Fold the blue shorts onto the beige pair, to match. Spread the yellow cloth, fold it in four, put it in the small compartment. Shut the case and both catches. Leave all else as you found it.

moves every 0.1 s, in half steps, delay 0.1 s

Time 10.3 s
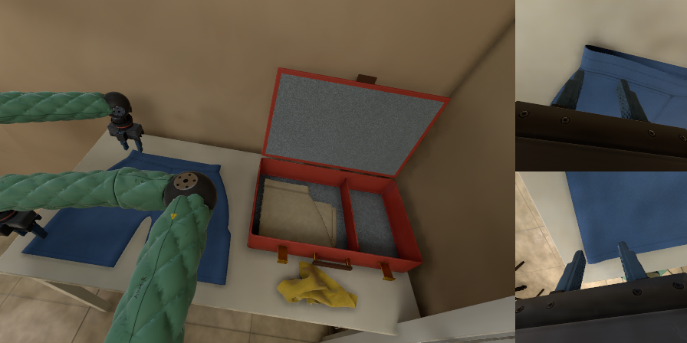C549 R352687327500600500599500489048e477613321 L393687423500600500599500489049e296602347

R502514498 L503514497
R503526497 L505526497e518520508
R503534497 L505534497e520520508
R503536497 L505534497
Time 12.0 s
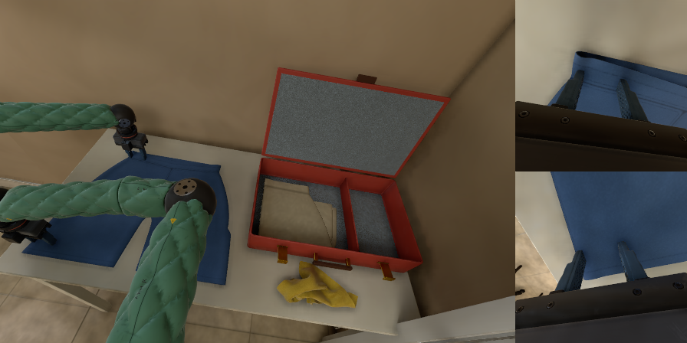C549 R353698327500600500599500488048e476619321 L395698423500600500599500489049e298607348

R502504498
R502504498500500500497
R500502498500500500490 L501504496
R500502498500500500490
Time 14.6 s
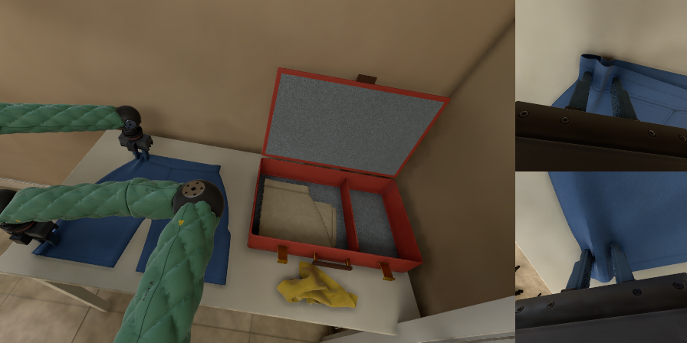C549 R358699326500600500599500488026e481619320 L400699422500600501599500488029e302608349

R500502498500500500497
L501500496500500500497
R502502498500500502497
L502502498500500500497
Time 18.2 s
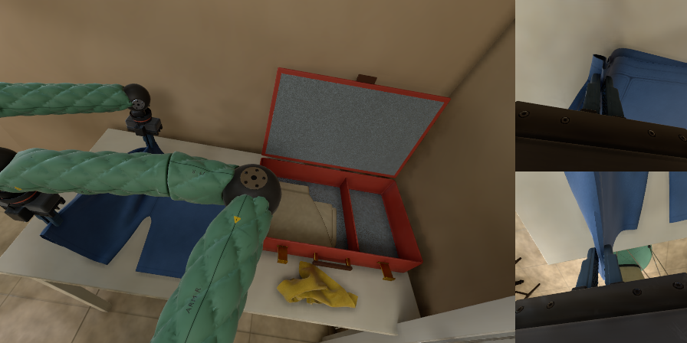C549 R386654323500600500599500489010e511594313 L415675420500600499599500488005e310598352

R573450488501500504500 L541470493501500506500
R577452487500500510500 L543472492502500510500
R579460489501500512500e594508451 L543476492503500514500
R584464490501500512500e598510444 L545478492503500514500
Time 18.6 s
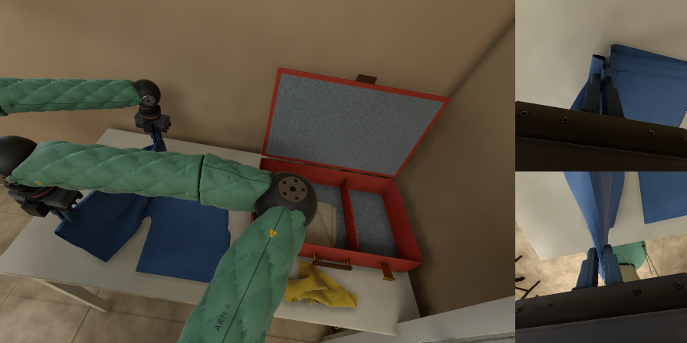C549 R403643321495600500599505489010e533590302 L424669419495600500599505489005e321594354

R585472487501500512500e597516438 L545482492503500512500
R587480487501500512500 L545486492503500512500
R583490488501500512500 L546490494503500512500
R579496489500500510500 L545494492501500512500e577500507
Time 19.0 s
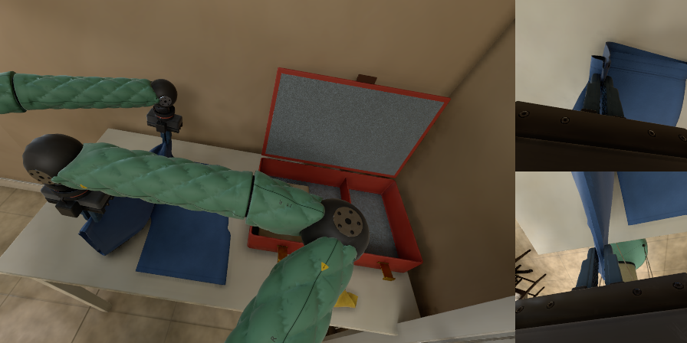C549 R421638319486599501598514489010e553593288 L433666418486599502598514489005e333591356

R572502490502500510500 L539500493501500512500e575502506
R559506491502500508500 L533500493502500510500e564506504
R545508492501500506500 L523502495502500508500
R531506493499500504500 L516500497
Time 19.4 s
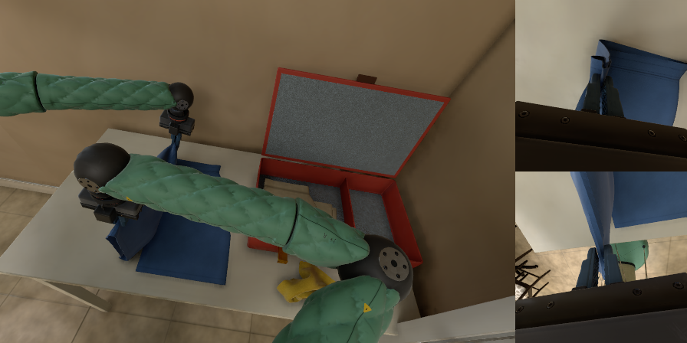C549 R434639318480598502597521489010e563597278 L441666417479598502597521489005e341590357

R513502495 L508500498500500502500
hold
R498496498
R498496498
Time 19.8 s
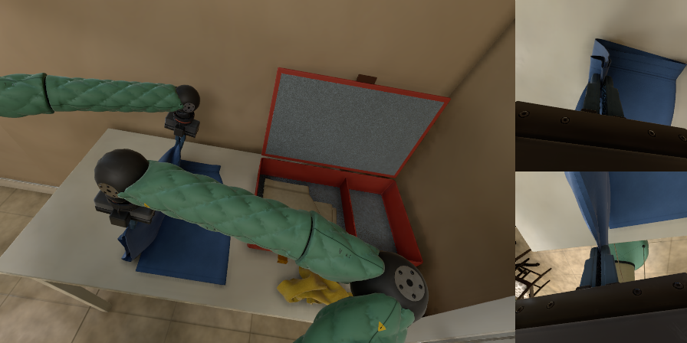C549 R439640317477597502597523489003e568600274 L444667417477597502597523489005e345590357

hold
hold
R498498498 L496496499
R496498499
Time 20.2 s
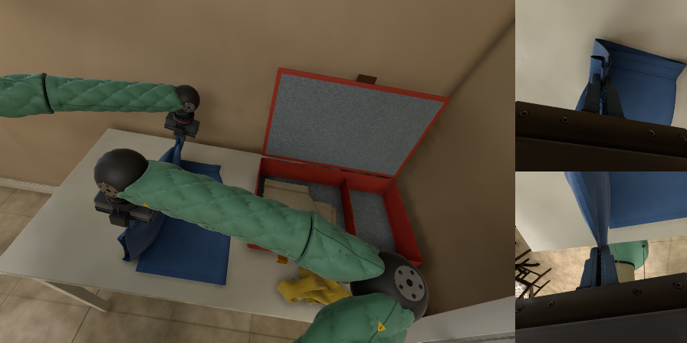C549 R439640317478597502597522489003e568599274 L443667417477597502597523489005e345590357

hold
hold
hold
hold
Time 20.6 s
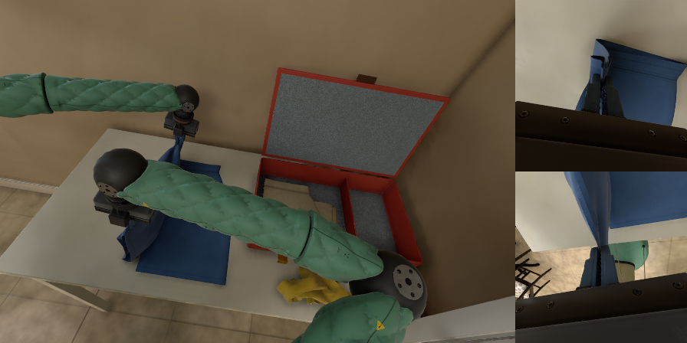C549 R438640317478597502597522489003e567600274 L443667417477597502597523489005e344590357

hold
hold
hold
hold
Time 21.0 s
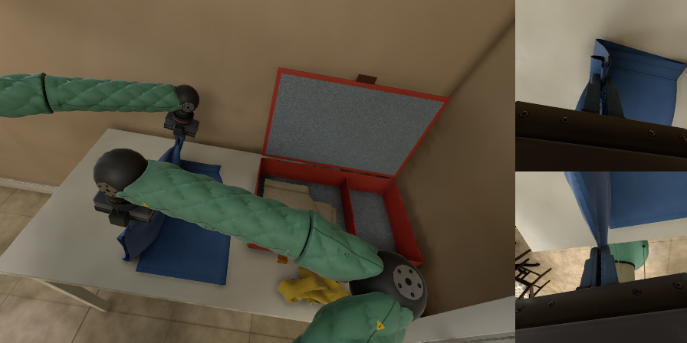C549 R438640317478597502597522489003e567600274 L443667417477597502597523489005e344590357

hold
R507500494502500502500 L503498497500500502500
R521506491503502503500 L509500496503500503500
R537512490501502506500 L517502494501502506500
R549518491502500508500 L525506494502502508500
R556526492502500510500e548536432 L532512495502500510500
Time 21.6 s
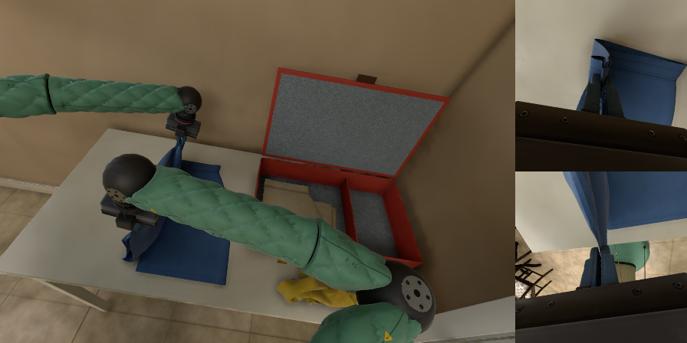C549 R444643316475597503596526489003e574604266 L446667417475597503596525488005e350591357

R561532491503500512500e552538421 L532516495503500512500
R563538490500500510500e548540420 L533516493503500512500e577518497
R559538491500500510500 L532516495503500512500
R554538492500500510500 L530516495503500512500
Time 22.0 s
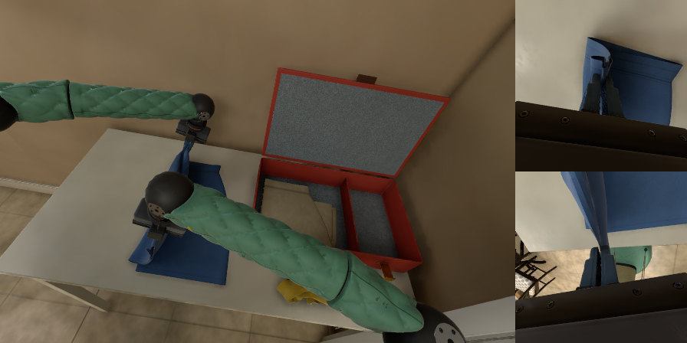C549 R457650315467594504594533489003e584610250 L453671416467594504594533489005e361592356

R555544490502500510500 L527524494503500512500
R554546492503500512500 L526520496502500510500
R552548493501500512500 L526520496502500510500
R550552493500500510500 L525524494501500512500
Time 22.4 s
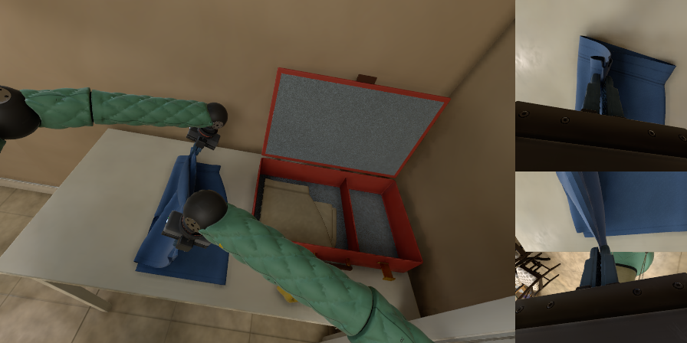C549 R469660313459591505591541490003e591618233 L459676415460591505591541490005e372595355

R547554492502500510500e515526439 L523528495503500512500
R544556494502500510500e516524441 L522528497502500510500
R542560495502500510500e513524446 L522528497502502510500
R534560495500500510500 L518528496502502510500
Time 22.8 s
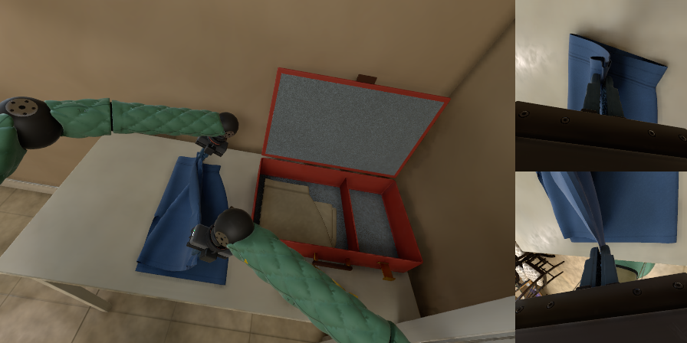C549 R478670312453588506588547490003e594621222 L464682415453588506588547490005e380599354

R529560494500500510500 L514530497503500512500
R524556497502500508500 L510528498502500510500e563538480
R516554497502500508500 L507526496502500508500e557536481
R510548498501500506500 L503522497502500508500e551534481
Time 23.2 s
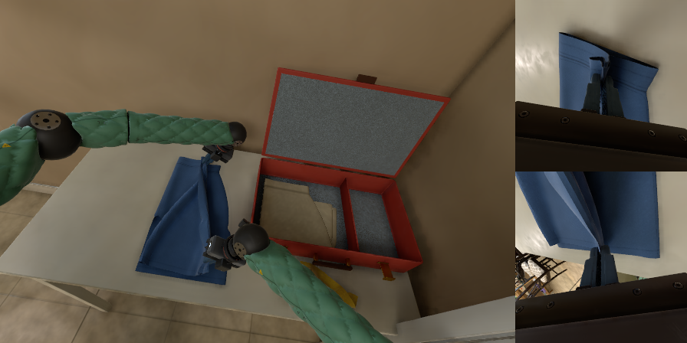C549 R485683312447584506584554491003e596626213 L468688414447584507584554490005e390604351

R505540497501500506500 L502518498501500506500
R502526498 L500510498501500504500
R500512498 L498504498
R498502498500500500500
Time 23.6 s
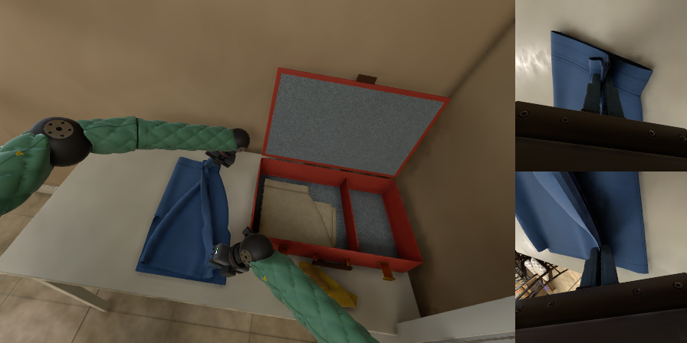C549 R487692311443582507582557491003e596630210 L469693414443582507582557491005e394607350

hold
hold
hold
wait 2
R482488502 L488496501
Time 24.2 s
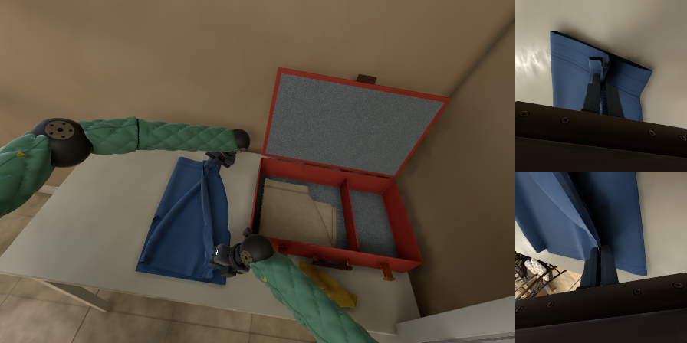C549 R487693311443582507581557491003e596630210 L469693414443582507581557491005e395607350

R464476504 L478492503498500500500
R448458505498500500500 L468480505
R440442505e489492552 L466470501
R429430505e487488560 L462460502
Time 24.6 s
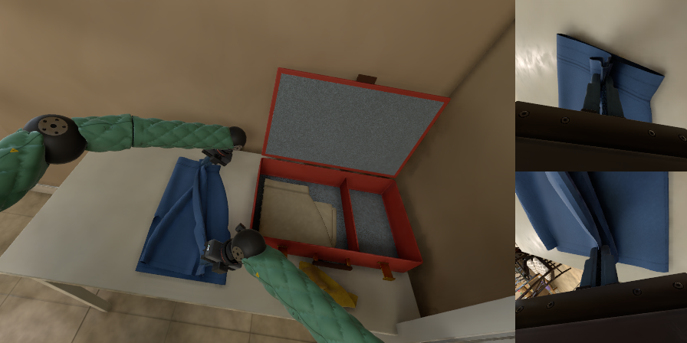C549 R478686313443582506581558490003e594629217 L464690415443582506581557490005e389605352

R422420507e484486569 L456454504
R419420506 L456454504
R418418508 L456452504
R418416508 L456454504
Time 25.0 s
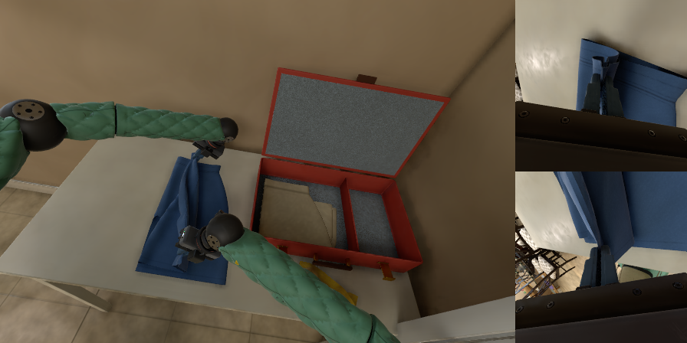C549 R461670314443582506581557490003e590626232 L455681416443582506582557490005e379598354

R418416508 L456454504e478478503
R420418507e465474583 L454454504
R420418507e461470584 L453452502
R422420507e460468580 L455456502
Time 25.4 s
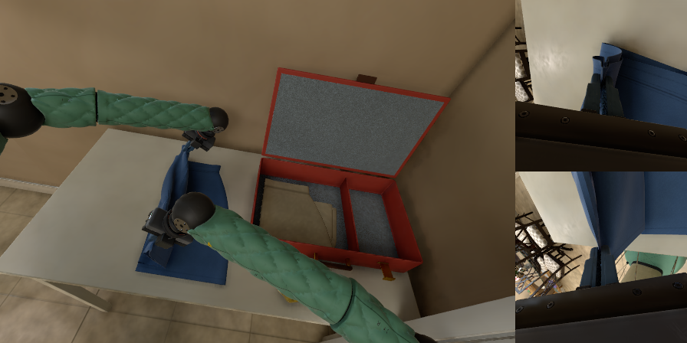C549 R447655316443582506581557490003e585621245 L447673417443582507581557490005e372592355

R424424507 L460458503
R426426506 L460458505
R432430507 L462460502
R438436506 L466462501
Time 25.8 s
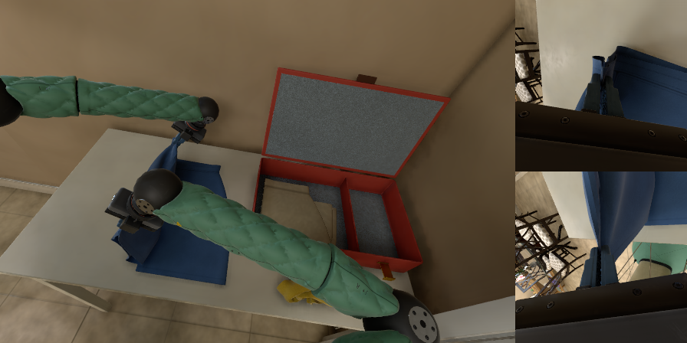C549 R430638318443582506581557490003e574612265 L438664418443582506581557490005e361585356

R447448503 L471468500
R459466501 L474480502
R474486502 L480492500
R488496501 L488498501
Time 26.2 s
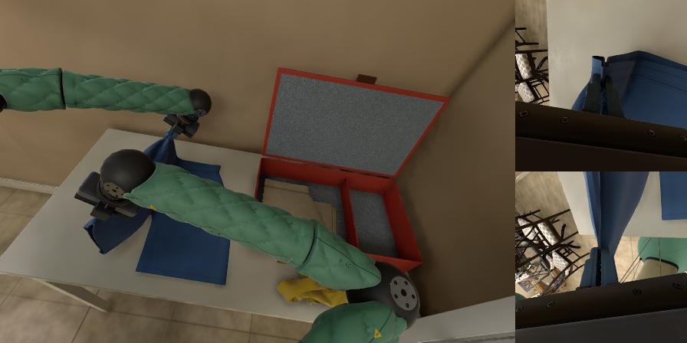C549 R422631319443582506581557490003e569608272 L434660419443582506582557490005e357583356

R496498499e497504503
Re502502500 Le518510500
hold
hold
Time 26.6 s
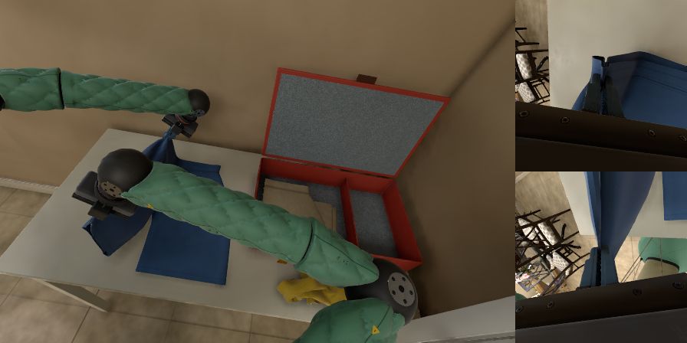C549 R421631319443582506581557490003e568607273 L433661419443582506581557490005e356583356

hold
hold
L498496498
hold
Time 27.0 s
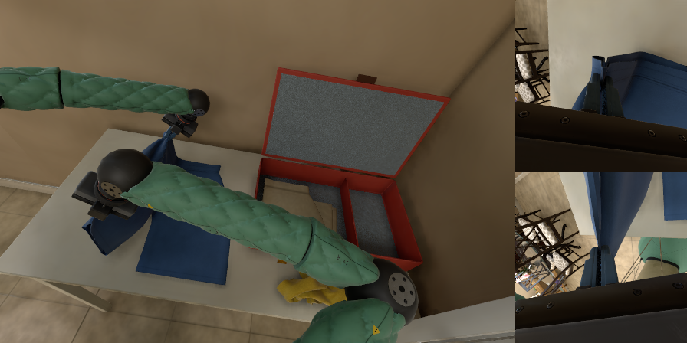C549 R421631319443582506581558490003e568607273 L433660419443582506581557490005e356582355

hold
hold
hold
hold
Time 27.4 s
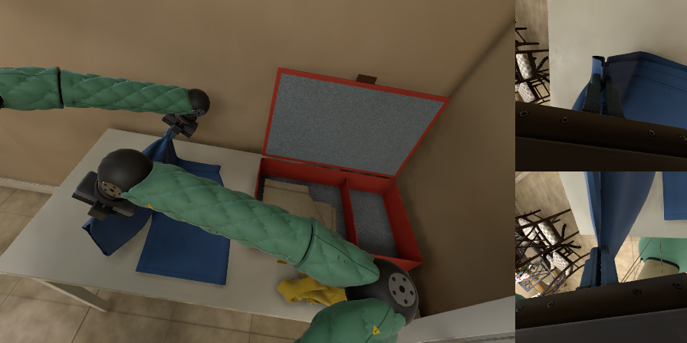C549 R421631319443582506581558490003e568607273 L433660419443582506581557490005e356582355

hold
hold
hold
hold
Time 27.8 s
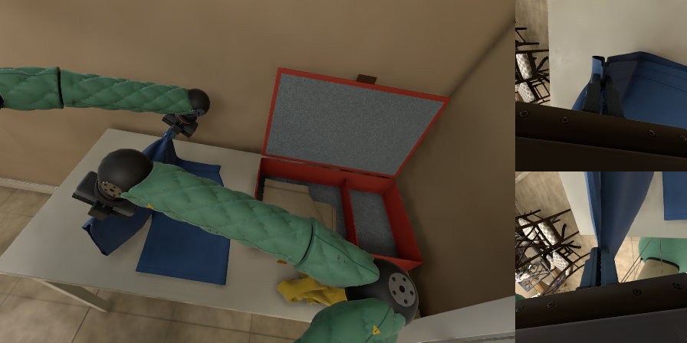C549 R421631319443582506581558490003e568607273 L433660419443582506581557490005e356582355

hold
hold
R508508492 L509508494
R522520489502500500500 L519518492502502502500
R534530488 L525522492
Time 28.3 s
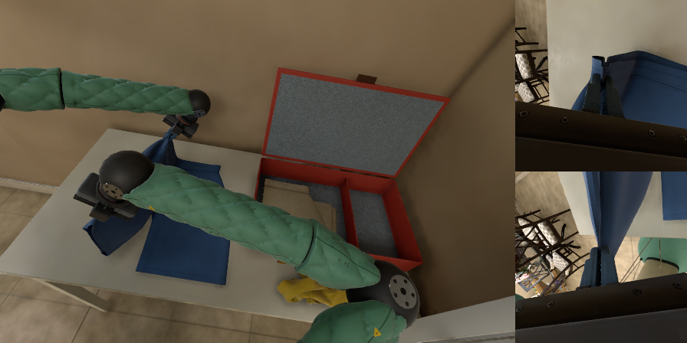C549 R423632319443582506581557490003e569607273 L434662418443582506581557490005e356582356

R541536491 L523520495500500502500
R545546492500500502500 L525524494500500502500
R549552491 L525526494
R553552490500500502500 L525526494500500502500
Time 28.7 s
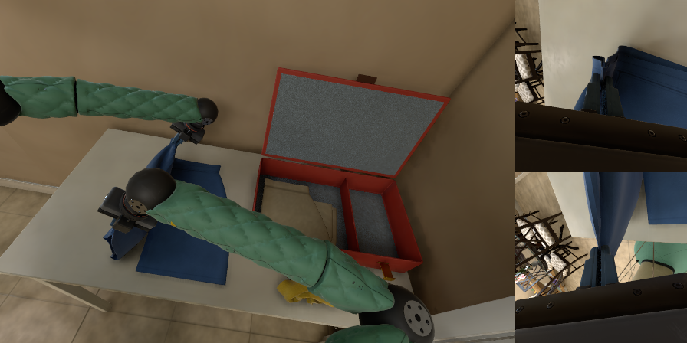C549 R432641317442581507581558491003e575613264 L440667417442581507580559490005e362586356

R554552492500500502500e534534439 L527526494500500502500e557534498
R552552493e532530440 L528528496e558534495
R552552493500500502500e528528441 L528526496500500502500
R552554493e527534439 L525528494501500504500
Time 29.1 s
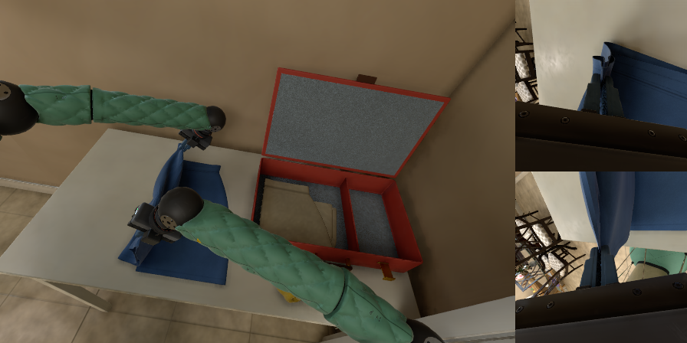C549 R445654316441580507580560491003e584621247 L447674417441580507580560491005e371591355

R554554492500500502500e524530440 L525526494
R552552493 L525526494
R554552492 L525526494500500502500
R554552492500500502500 L528526496
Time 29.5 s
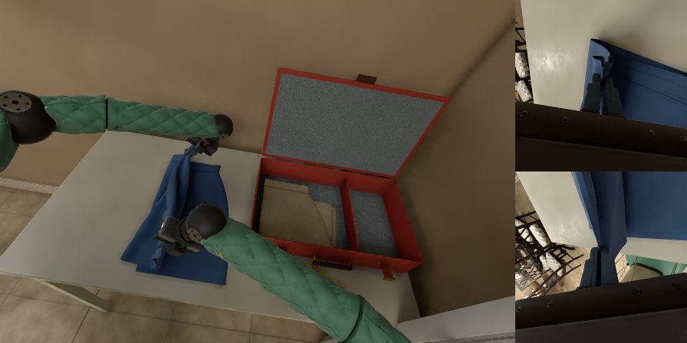C549 R455665315440579507579561491003e588625238 L452680416440579507579561491005e377595354

R553552490 L526526496
R552552493 L527526494502502502500
R552552493500500502500 L525526494
R552552493 L527526494501500504500
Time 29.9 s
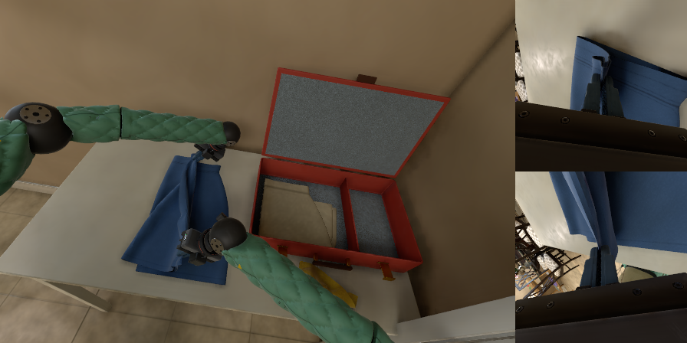C549 R467676313439579508578562491003e592629225 L458686415438578508578562491005e384600353

R552550493 L526524496
R552548493500500500500e508506461 L525520494e565538479
R547544492500500502500 L523520495
R544536494 L521512495500502502500
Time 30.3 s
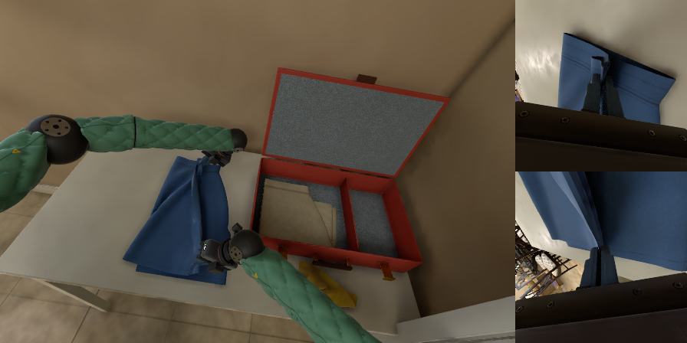C549 R478687312437578507577563492003e594631215 L464691415437577507577563491005e393606350

R536530494 L518510496
R528520496500500500500 L514504497
R520510496 L507504496
R511504495 L502500498
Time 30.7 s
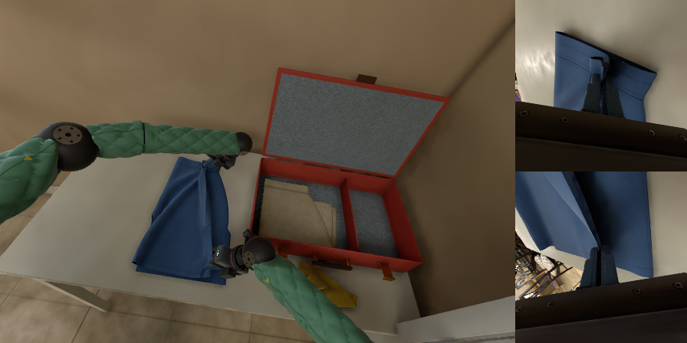C549 R485693311437577508576564492003e596632208 L468693414436577508576564491005e399609348

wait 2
R498496498
R498496498500500500537
R500494498500500498500
R503492497497500497500
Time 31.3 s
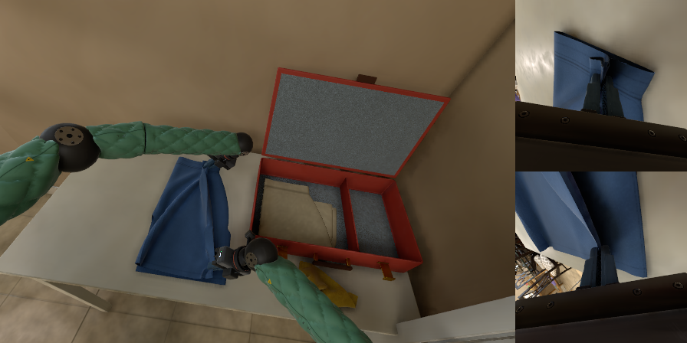C549 R486694311437577508576564492003e596632207 L469694414436577508576564490005e399609348

R503490497499500494500
R502488500498500492500
R502484500497500488500
R502480502497500484500
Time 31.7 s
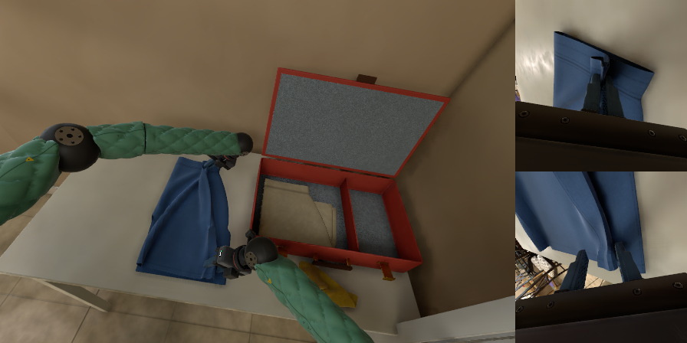C549 R487692311439579507579561491040e596630207 L469694414436577508576564490005e399609348

R501478504497500476500
R501478506497500468500
R502476508497500466500e492478557
R502474510497500470500
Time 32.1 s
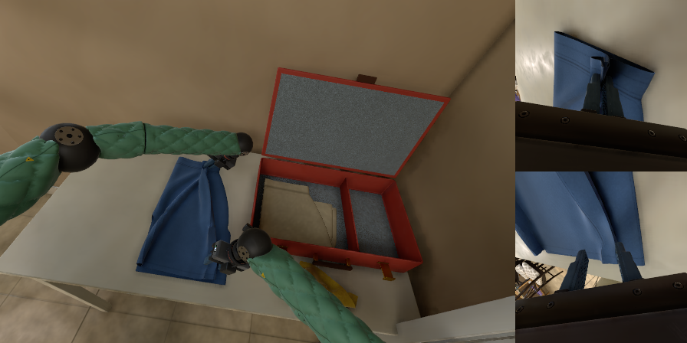C549 R488689311453588505587548489040e595628213 L469694414436577508576564490005e399609348

R500482508498500482500
hold
hold
R491498506501496494500
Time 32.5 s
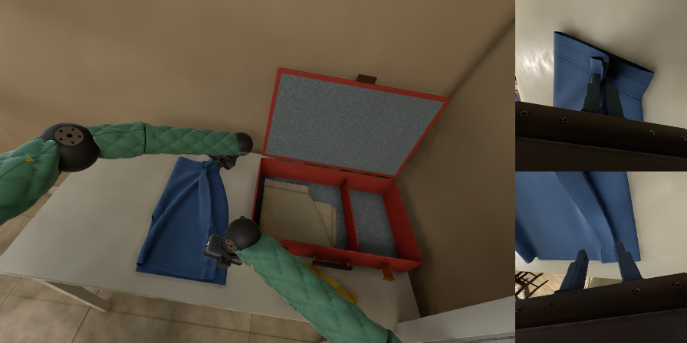C549 R489686313466594504593535489040e594624220 L469694414436577508576564490005e399609348

R485498514501492485500
R480502521500488480500
R478504523499488478500
R480508523499486476500
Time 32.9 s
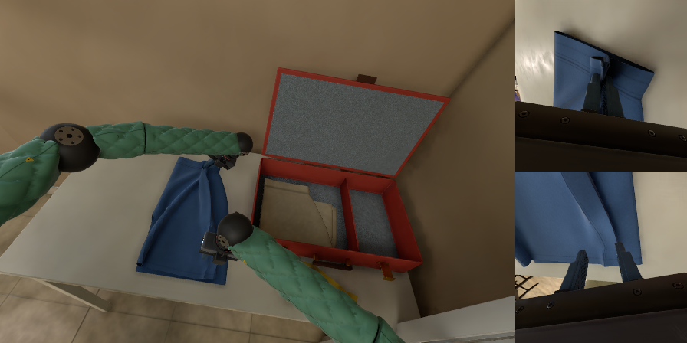C549 R487686316473596502596527494040e592624228 L469694414436577508576564490005e399609348

R484508520500484473500
R489510517500484471500
R490514512500484471500
R494516510500488482500
